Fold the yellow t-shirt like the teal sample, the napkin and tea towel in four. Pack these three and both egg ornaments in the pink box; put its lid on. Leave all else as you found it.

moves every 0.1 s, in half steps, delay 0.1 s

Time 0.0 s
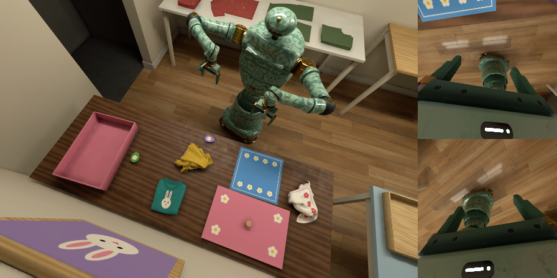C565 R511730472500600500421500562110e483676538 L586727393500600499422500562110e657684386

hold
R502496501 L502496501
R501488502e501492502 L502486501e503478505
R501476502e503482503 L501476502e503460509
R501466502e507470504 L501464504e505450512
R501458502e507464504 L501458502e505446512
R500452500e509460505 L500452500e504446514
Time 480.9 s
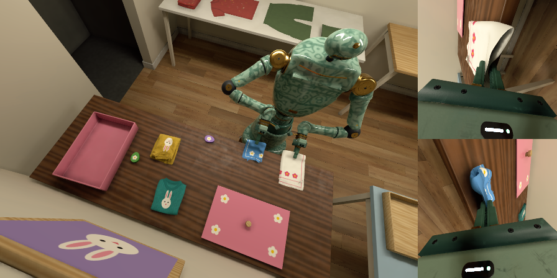C565 R588764367474562426480422441002e540716442 L654778348469541414513591539012e742746384

L502498501500500500494
L502498501500500500494
hold
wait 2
L499492502502500499500
L499486502505500497500
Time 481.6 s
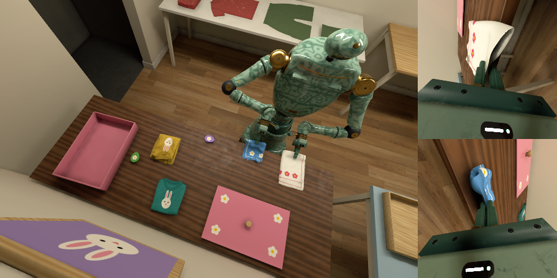C565 R588764367474562426480422441002e540716442 L654778348469541414514591539011e742746384

L500480500507500498500
L500478500507500498500
L499476498507500498500
L499476496507500498500
L498474493507498498500
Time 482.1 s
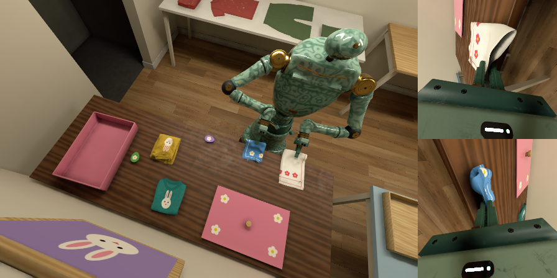C565 R588764367474562426480422441002e540716442 L654772347470547417516588544011e742746383

L497470491507500496500
L495468490509500497500
L495470488509500499500e490494484
L498480493e493494488
hold
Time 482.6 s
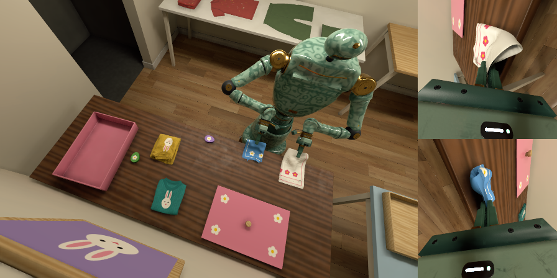C565 R588764367474562426480422441002e540716442 L653765345472554421518584551006e740745381

L500498500500500500490
hold
hold
hold
hold
R498486493 L499482496501500498500
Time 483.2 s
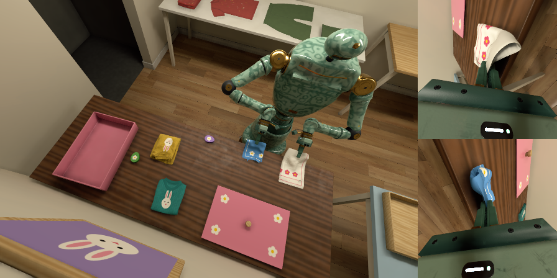C565 R588764367474562426480422441002e540716442 L653765344472554421518584551005e740744380

R496474486 L497464489502500499500
R493470481 L495456484504500499500
R494470479 L493456481
R494470479e496480486 L492454479502500499500
R492470479e496478486 L492454477
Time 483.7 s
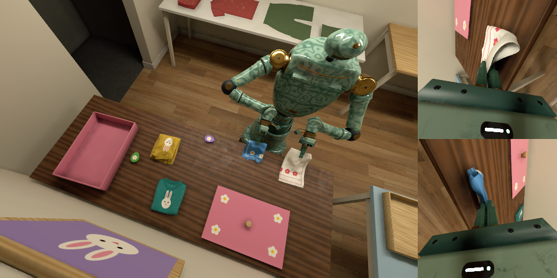C565 R586758363474563426480422441002e539714440 L652755341472556422518583553005e737744378

R492470479 L492456477502500499500
R492470477 L491454474
R492472477 L491454474502500499500
R493472475501500498500 L490454472504500499500
R491472474 L488454469505500497500e468482475
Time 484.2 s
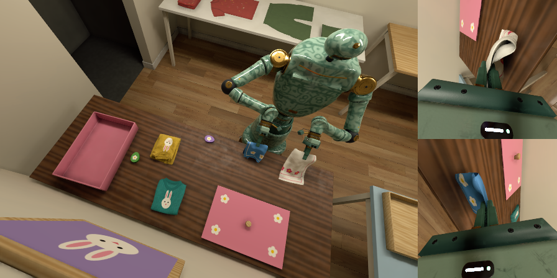C565 R584750357474563426480422441002e538709437 L649743334473559424519581555005e731742374

R489474474502500499500 L488452463505500497500e467476471
R490474472 L487450460505500497500e466476473
R490474472502500499500 L486450458504500499500e465474472
R490474472502500499500 L485452460504500499500e466472473
R488472471502500499500 L485452460505500497500e466468473
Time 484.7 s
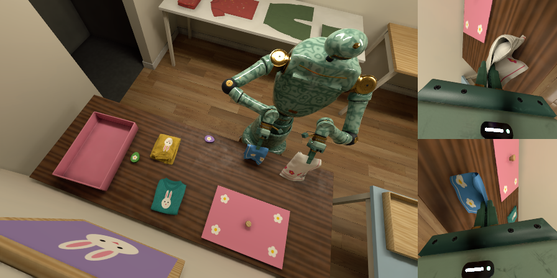C565 R581743349475564428479424439002e538704434 L646731324474563427521578559005e722736367

R488472471502500499500 L487452460505500497500
R488472471502500499500 L488456463504500499500
R488470471504500499500 L488458463504500499500
R488468471 L488460463504500499500
R490466472502500499500 L488460465504500499500
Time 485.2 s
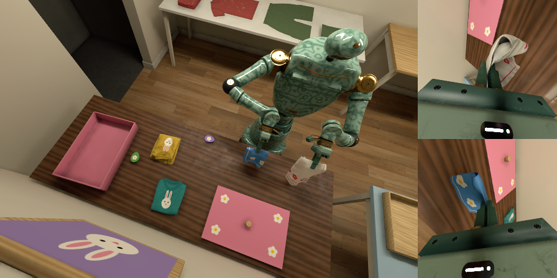C565 R578737342476567430478425437002e539699430 L642720314475566429522575562005e714727360

R490464472502500499500 L487460467
R488464471504500499500 L490462470502500499500
R489466476 L492464472502500499500
R490466478502500499500 L492466479502500499500
R491466481 L495466484
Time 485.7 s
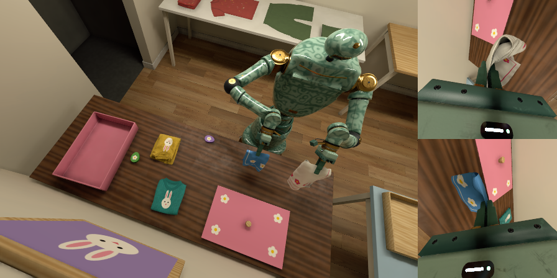C565 R575727334476569432477428435002e540694426 L639709304476569432523572565005e708718356

R492470485 L496466486
R493470488 L496466486
R493470488 L497468489
R495472488 L498468493
R497474491 L499470496
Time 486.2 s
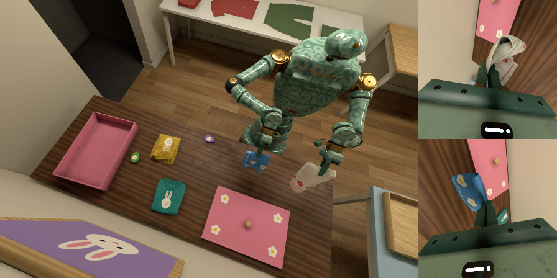C565 R573719329477570432477428434002e541691423 L638701301476569432523572565005e704711353

R495476494 L499472498
R497484497 L498482499
L500492500
hold
hold
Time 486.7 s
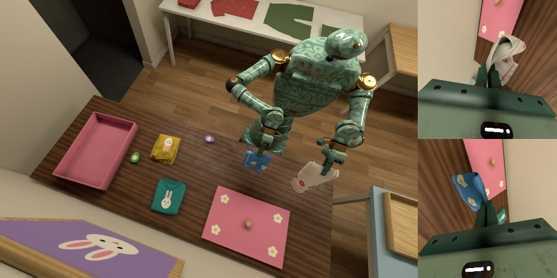C565 R572715328477570432477428434002e541688422 L637696300476569432523572565005e702707352

hold
hold
hold
R501498502
hold
hold
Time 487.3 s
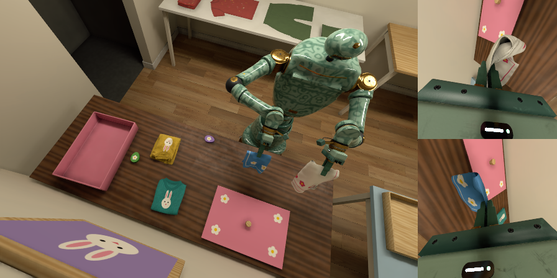C565 R572715328477570432477428434002e541688422 L637696300476569432523572565005e702707352

hold
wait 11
B500499500
B501496500
B502492500
R498500501 B502488499
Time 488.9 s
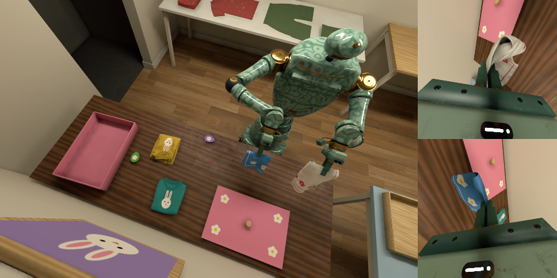C565 R571715328477569432477428434002e541688422 L637696300476569432523572565005e701707352

B503484499
B504479499
B505474500
B506470499
B507466499
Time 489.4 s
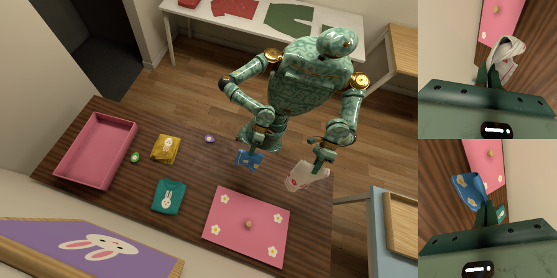C565 R560715330476570432477428434002e531688424 L625696302476569432523572565005e692707354

B508462499
B508458499
B509455499
B509451498
B510447498
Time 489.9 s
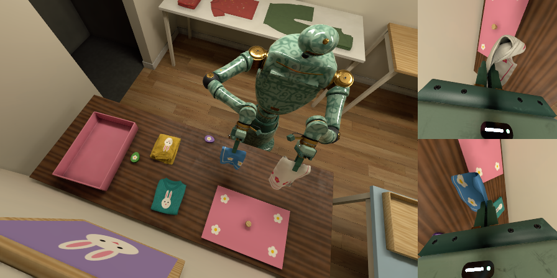C565 R538715334476569432477428435002e510688428 L603696305476569432523572565005e670707357

B511445498
B512443499
B512439498
B512436498
B513434498
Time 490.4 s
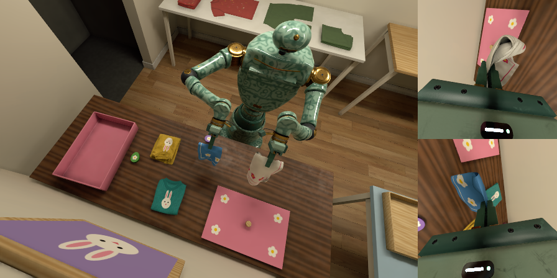C565 R509715339476570432476428435002e479688433 L574697310475569432524572565005e639707361

B513432498
B513431498
B514429498
B514429498
B514426498
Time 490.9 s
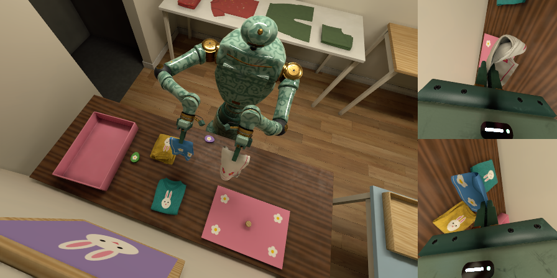C565 R467715347475569433476428435002e442688441 L532696317475569433524572565005e602707367

B514427498
B515425497
B515426497
B515426498
B514427498
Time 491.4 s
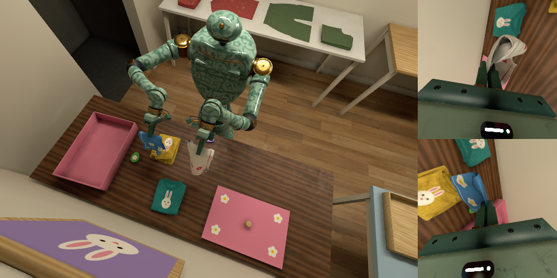C565 R426715355475570433475428435002e402688449 L490696324474569433525572565005e561707374

L501498502502500501500 B514427498
B514428498
B514428498
L500500500 B514430498
B513432498
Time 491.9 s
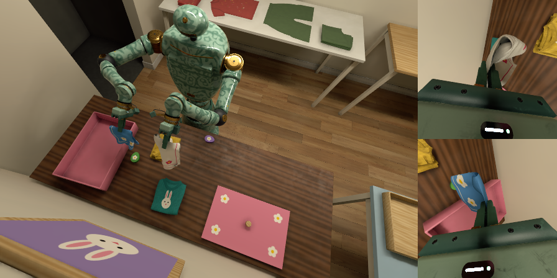C565 R386715362474570433474428435002e363688457 L450696332473570434525572565005e521707381

B513434498
B512437498
B512440498
B511442498
B511444498
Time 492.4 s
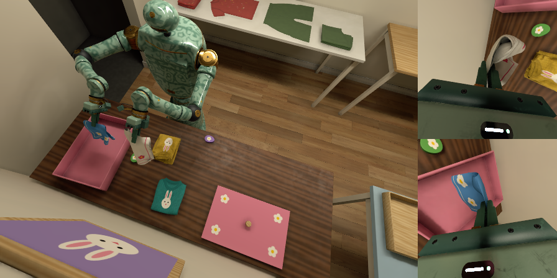C565 R351715370474570433474428436002e328688465 L415696339473570434526572565005e485707387

B510448498
B510452498
B509454499
B508459499
B507462499
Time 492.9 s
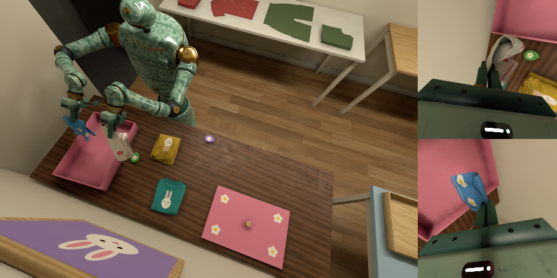C565 R324715376473570433474428436002e300688471 L387697344473570434526572565005e457707393

B507466499
B506470499
B505474499
B504479499
B504483500
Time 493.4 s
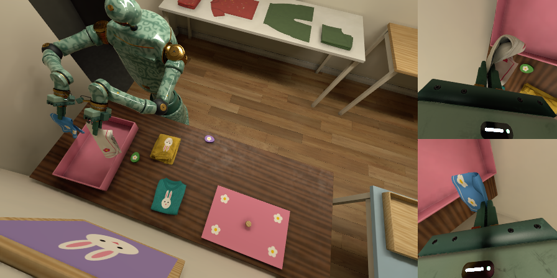C565 R307715380473570433473428436002e282688475 L370697348472570434527572565005e439707396

B503487500
B501491500
hold
hold
hold
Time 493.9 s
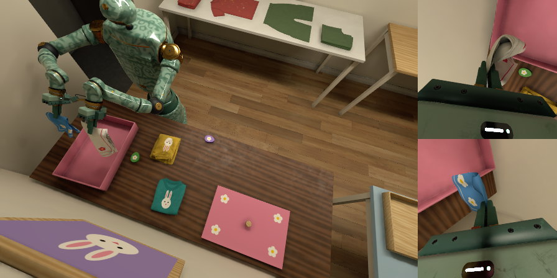C565 R302715381473570433473428436002e276688476 L365696349472570434527572565005e433707398

hold
hold
hold
hold
hold
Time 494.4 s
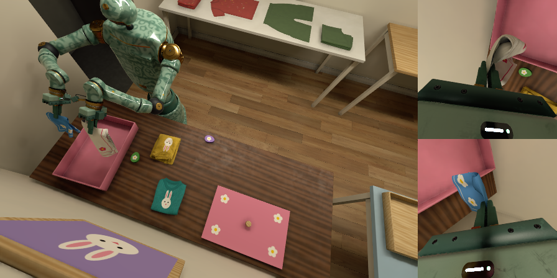C565 R302715381473570433473428436002e276688476 L366696349472570434527572565005e433707398

hold
hold
hold
hold
hold
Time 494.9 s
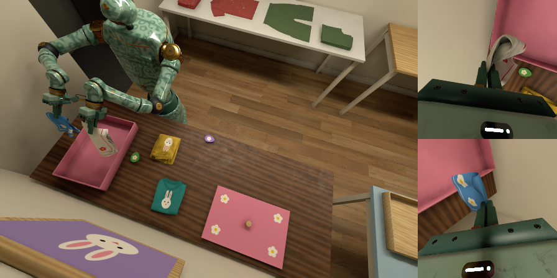C565 R302715381473570433473428436002e276688476 L366696349472570434527572565005e433707398

hold
hold
hold
hold
hold
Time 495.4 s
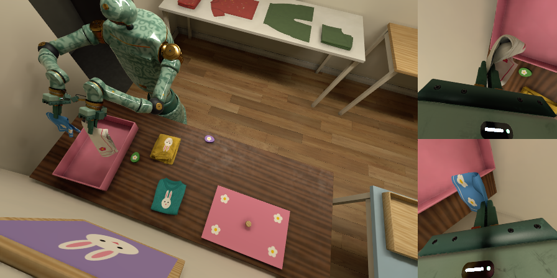C565 R302715381473570433473428436002e276688476 L366696349472570434527572565005e433707398

hold
B501500499
B505501494
B511502489
B515503484
B517503482
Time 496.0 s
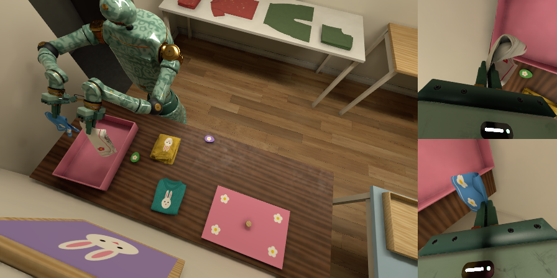C565 R300715381472569434472428436002e275688476 L363696348471570434528572564005e431707395

B517503483
B513503487
B508502491
hold
hold
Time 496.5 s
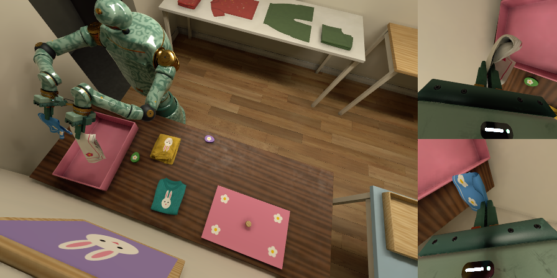C565 R291715379468570436469428438002e272688476 L352697342468570436531571563005e423707386

hold
hold
hold
hold
hold
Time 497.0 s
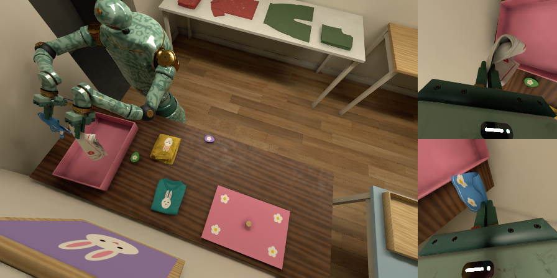C565 R291715379468570436469428438002e272688476 L352697343468570436531572563005e423707386

hold
hold
hold
hold
hold
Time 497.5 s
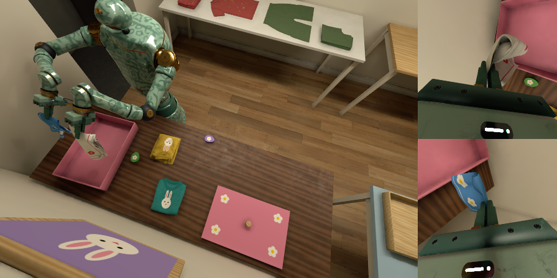C565 R291715379468570436469428438002e272688476 L352697343468570436531572563005e423707386

L483504486498496499500
L468512474496492501500
L462516467495490503500
L465516470495488503500
L471516472495488503500
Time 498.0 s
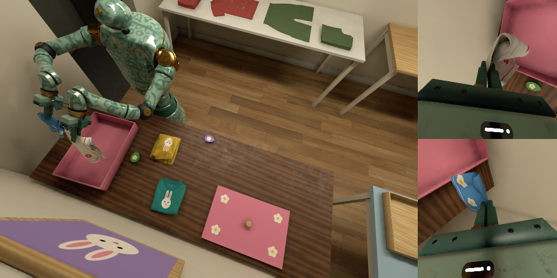C565 R291715379468570436469428438002e272688476 L347699338471568433528573563005e420705387

L475518473495490503500
L478520475498492501500
L482522478498494499500
L485524481498494499500
L487526481499494502500
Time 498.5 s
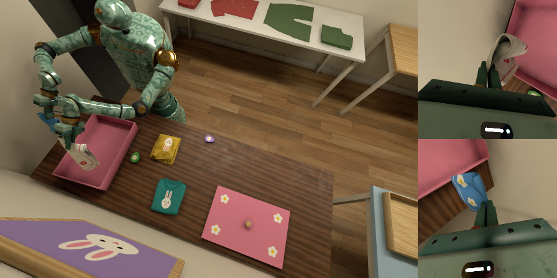C565 R291715379468570436469428438002e272688476 L340705331476566429522575563005e414702389

L489526482499496502500
L493524483500496500500
L495522484500496500500
L494518486
L494516486498500501500
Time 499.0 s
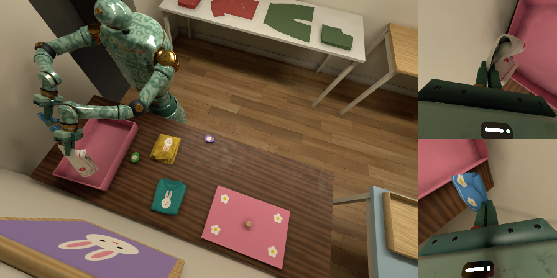C565 R291715379468570436469428438002e272688476 L337711326479566428518575563005e412701390

L496516486
L496516486498500501500
L495514488
L495512488498500501500
L497510491
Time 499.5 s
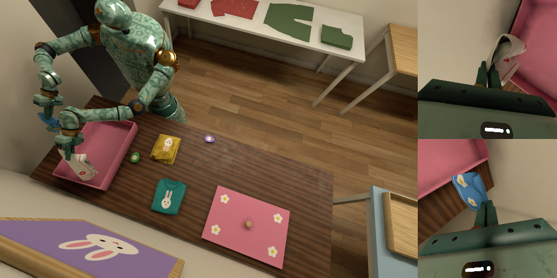C565 R291715379468570436469428438002e272688476 L336716322479565427518576562005e411701390

L500504494
hold
hold
hold
hold
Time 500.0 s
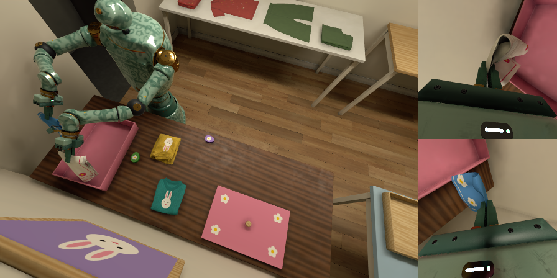C565 R291715379468570436469428438002e272688476 L335718320479564426517577561005e410701391

hold
hold
hold
hold
hold
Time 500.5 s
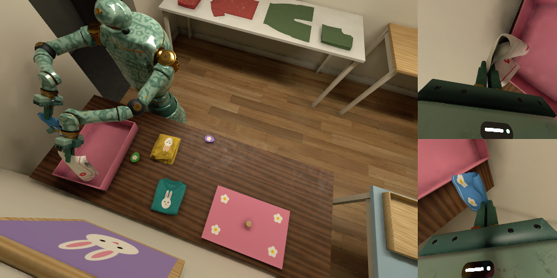C565 R291715379468570436469428438002e272688476 L335718320479564426517577561005e410701391

hold
hold
L499504496496500501500
L497510491493500502500
L497514491493500502500
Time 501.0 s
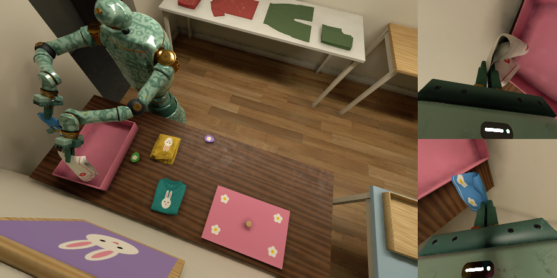C565 R291715379468570435469428438002e272688476 L335718320479563425517578561005e410701391

L498514493493500502500
L500514500493500502500
L501514504
L503516511
L504520520
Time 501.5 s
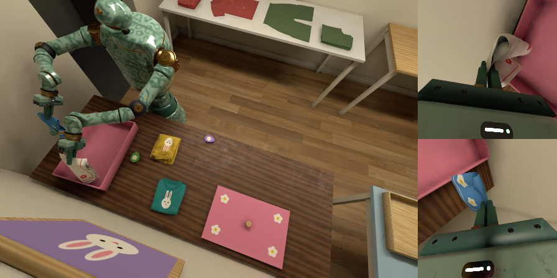C565 R291715379468570436469428438002e272688476 L334722318478558422516581556005e411704391

L508520528
L510520530
L510522530
L508524530
L509526532
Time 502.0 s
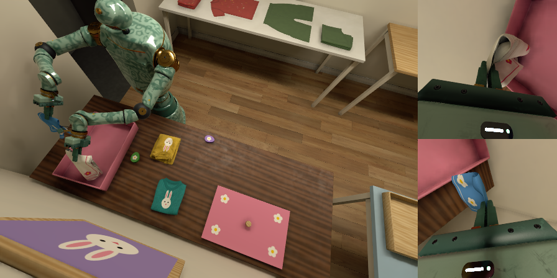C565 R291715379468570436469428438002e272688476 L336728325478558422516581556005e415711392

L509526532502500499500e515524505
L510528535e515522505
L510530536502500499500
L510530536502500499500
L510528536
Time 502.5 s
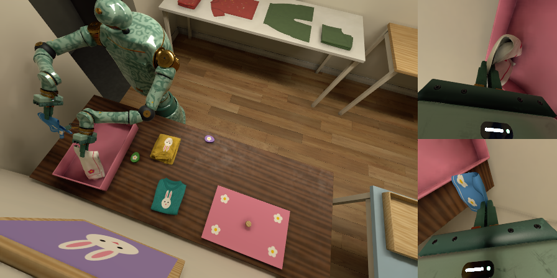C565 R291715379468570435469428438002e272688476 L339735334478559423516581557005e420718393

L510528536502500499500
L510528536504500499500
L510528535504500499500
L510530535504500499500
L510530535504500499500
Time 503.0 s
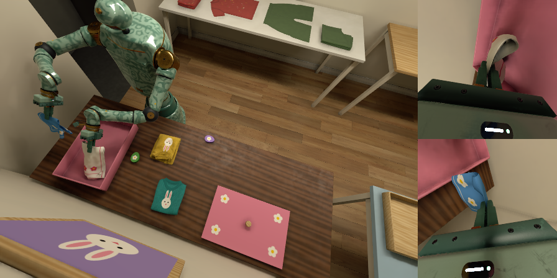C565 R291715379468570436469428438002e272688476 L341743343478562424517579559005e423726396

L510528535504500499500
L510528535504500499500
L510528536505500497500
L510528535
L508526534504500499500
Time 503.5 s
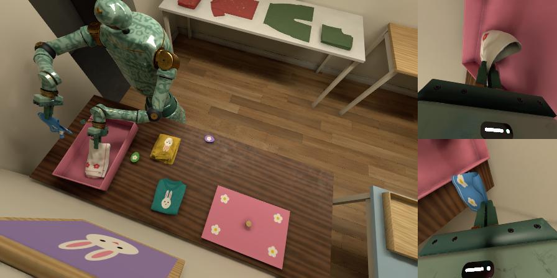C565 R291715379468570436469428438002e272688476 L344751351478564426517577562005e426732401

L506516521
hold
hold
hold
hold
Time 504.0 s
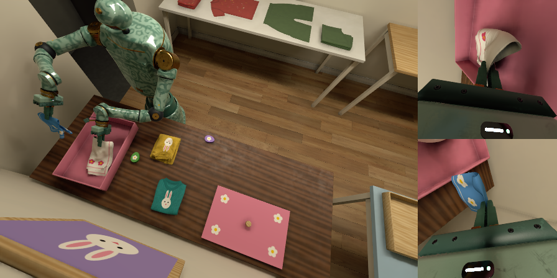C565 R291715379468570436469428438002e272688476 L345755356479566428518575564005e427735403

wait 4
L506504514e504504501
L510508528e508512507
L513508533
L512508531
L510510528
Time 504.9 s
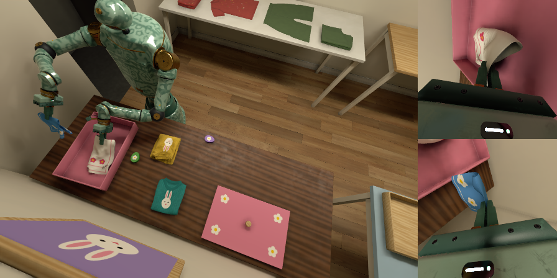C565 R291715379468570436469428438002e272688476 L347756361479566428518575563005e429738404

L507510525
L508510523
L508510523
L506512523
L502512521
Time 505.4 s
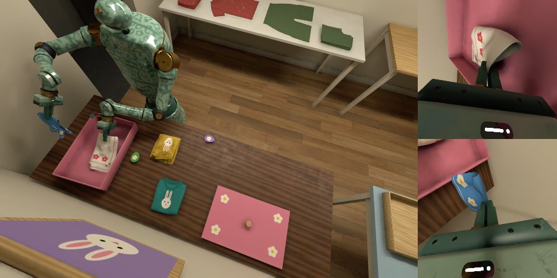C565 R291715379468570435469428438002e272688476 L349759367479566428518575564005e431741408

L501512517
L500512513
L498514508
L494514506
L494514506
